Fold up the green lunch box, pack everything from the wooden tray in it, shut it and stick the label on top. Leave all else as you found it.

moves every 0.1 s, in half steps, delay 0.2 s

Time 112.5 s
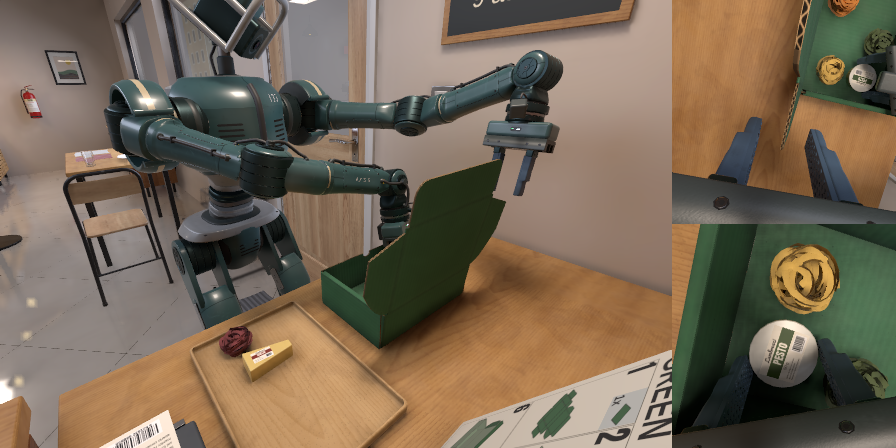C524 R535603413516597480461488409065e466531384 L578549397482597484438502579041e546517464

R500500500
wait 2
R498478504
R496450506
R488416505
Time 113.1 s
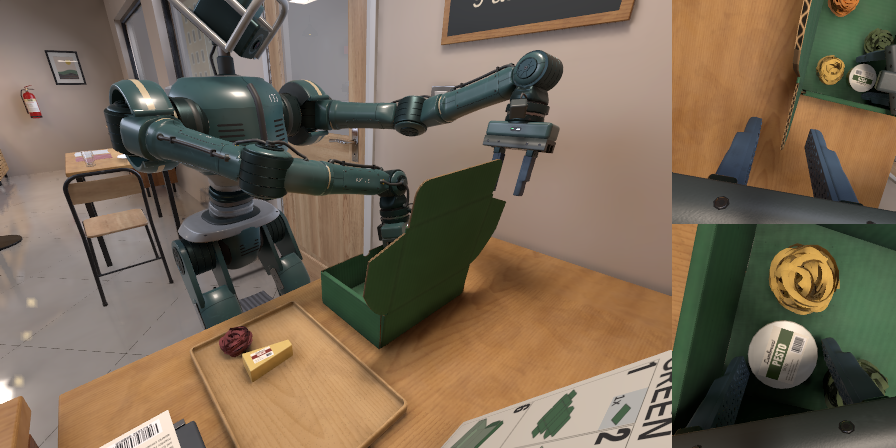C524 R535602413516597480461488409067e466531383 L578549396482597484438502579041e546517464

R476400500500502500515e491440465
R446420473500506500500e473448438
R414454445502512500500e446468407
R396484427502514498500e428486398
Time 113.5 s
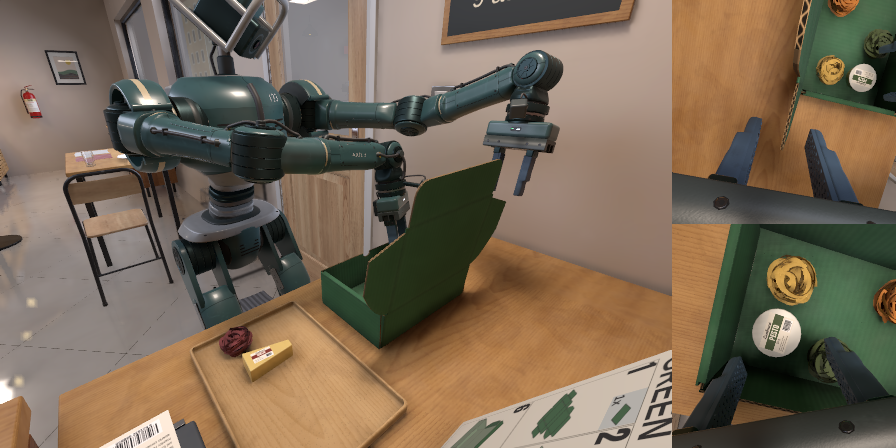C524 R529584411516597479459487410080e463520375 L578549397482597483438502579041e546517464

R392496423502516498500e414492400
R392502423502516498500e405496408
R392502423502516498500e399498417
R392504423502514500500e390498424
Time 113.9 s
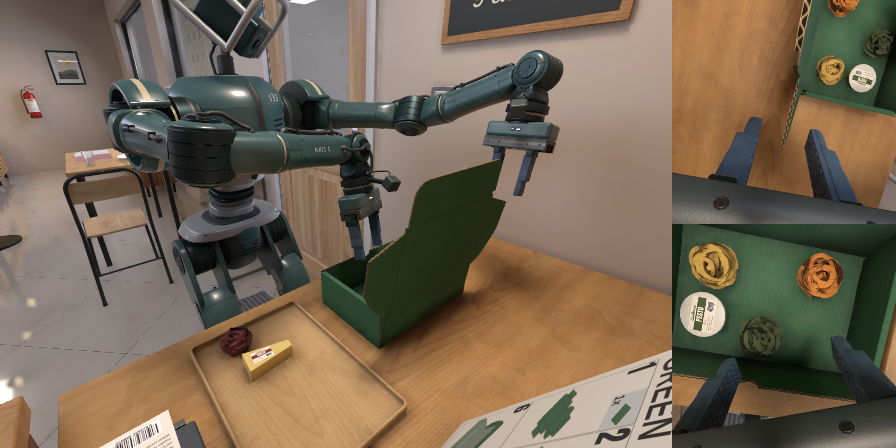C524 R510581398516596479451490414082e451518358 L578548396482597484438502579041e546517464

R394502423504516498500e383498436
R390510426504518498500e378500448
R388518428502520498500e369504457
R387528434502522498500e368510471
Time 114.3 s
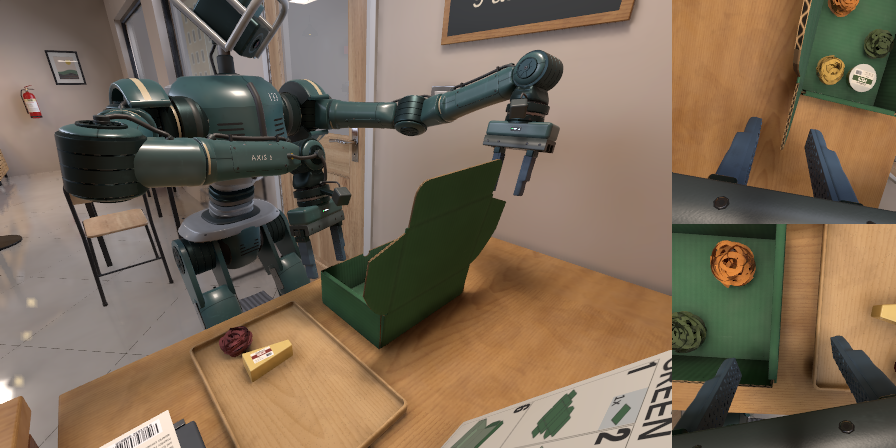C524 R488582381516597480441493420082e428518342 L578549397482597484438502579041e546517464

R387534440504522496500e361512484
R388538442504524496500
R398536447502524496500
R419528459502518498500
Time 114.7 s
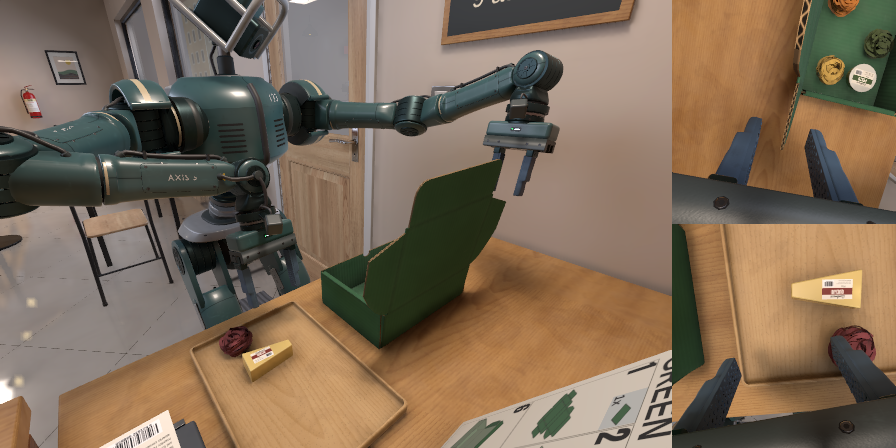C524 R464588367516597480429497429082e399519335 L578549396482597484438502579041e546517464

R442520473502512498500
R471510486
hold
hold
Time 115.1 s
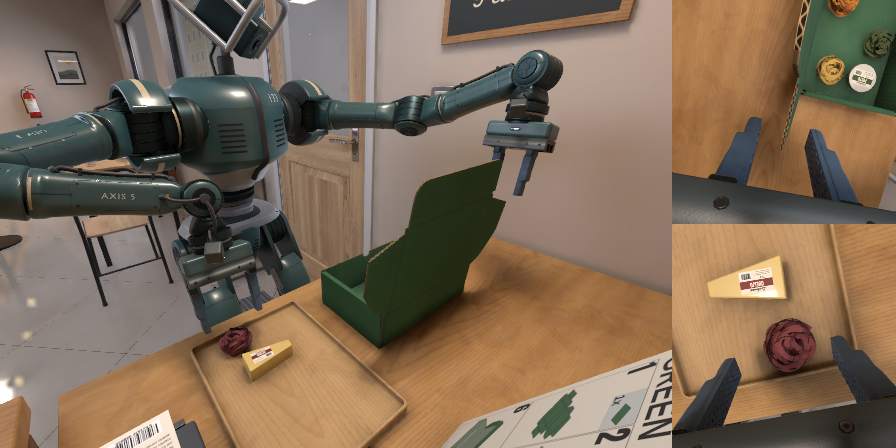C524 R448593360516597480421500439082e375521338 L578548397482597484438502579041e546517464

hold
R500514500
R500528500500502500481
R500538500
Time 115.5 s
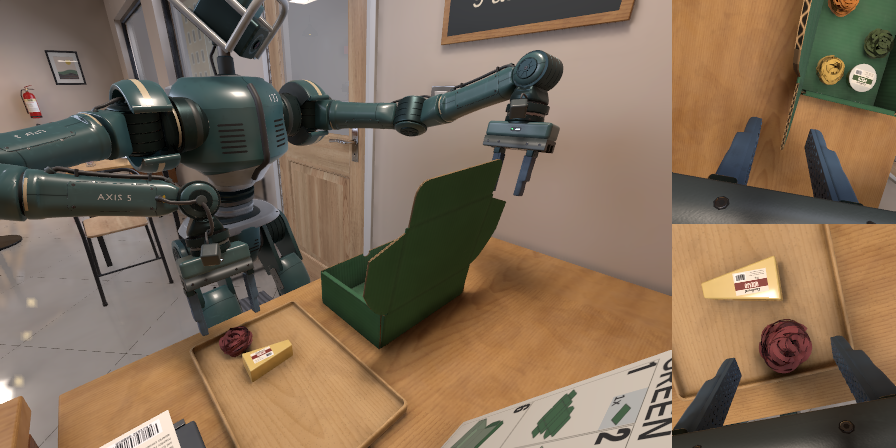C524 R448594360516597480421500439082e374522338 L578549397482597484438502579041e546517464

R500542500
R500538500
R500530500e508508499
R500516500e506500499
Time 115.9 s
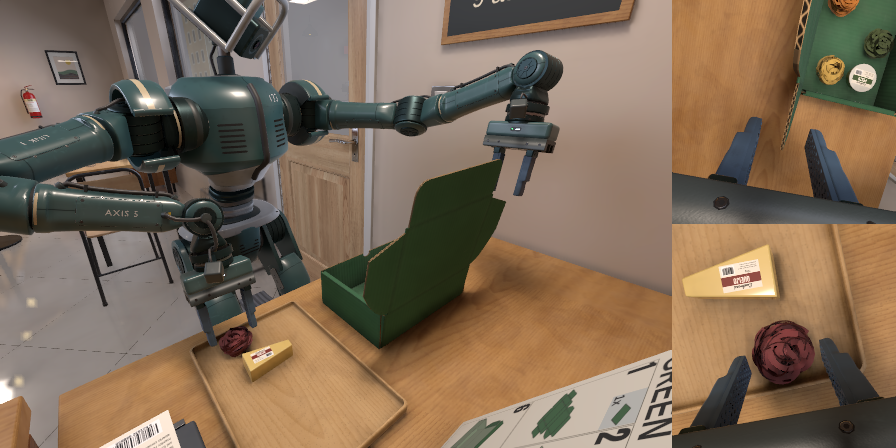C524 R448602360515597480421500439063e376525338 L578549397482597484438502579041e546517464

hold
hold
R500500500500498500488
hold
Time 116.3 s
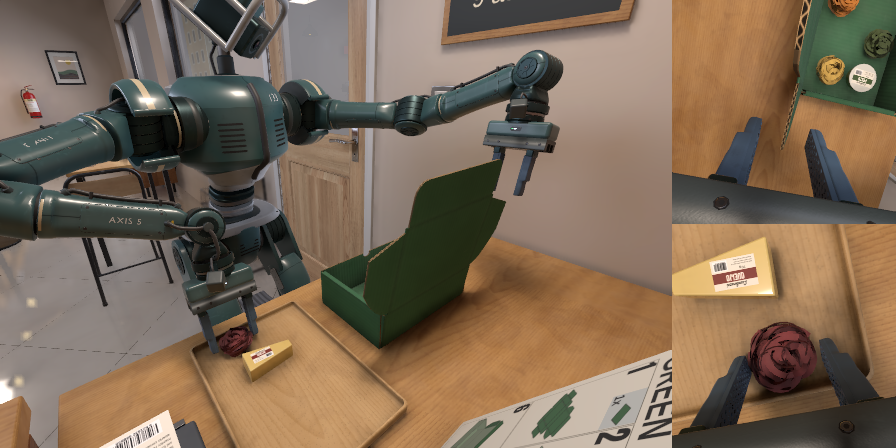C524 R448604359516597480421500439063e377525338 L578549397482597484438502579041e546517464

hold
R500500500500500500495
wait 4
R510482505500500500507
R523464512
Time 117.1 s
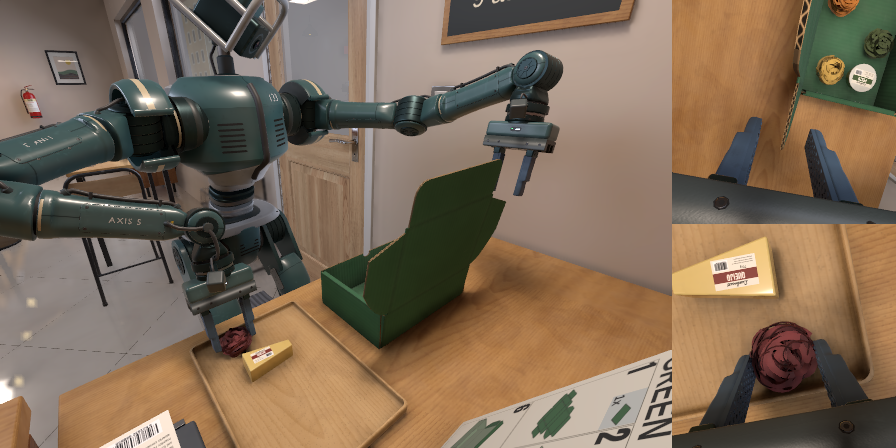C524 R448604359516597480421500439053e377525338 L578549397482597484438502579041e546517464

R540442521500502500500
R554430527500506500500
R567434534502514498500
R577446541504524494500e597486492
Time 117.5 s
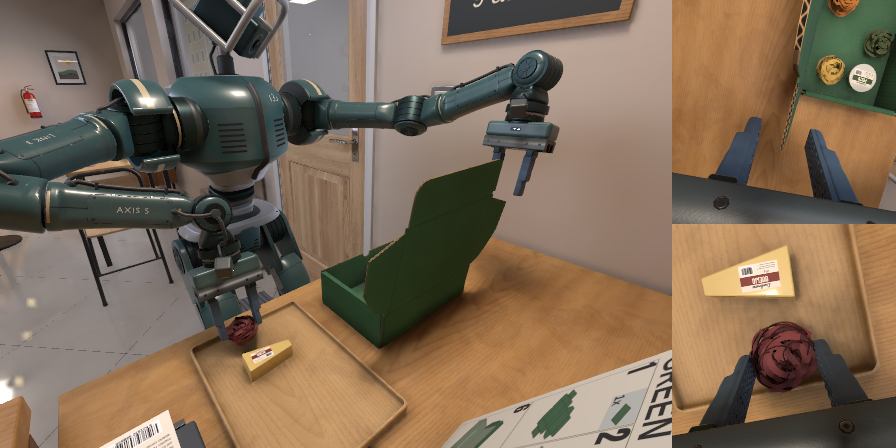C524 R453597362516597480421500439053e381524337 L578549396482597484438502579041e546517464

R587458543507532493500e606490499
R590468546507538493500e614498510
R592476548507536493500e611500517
R592484548507532493500
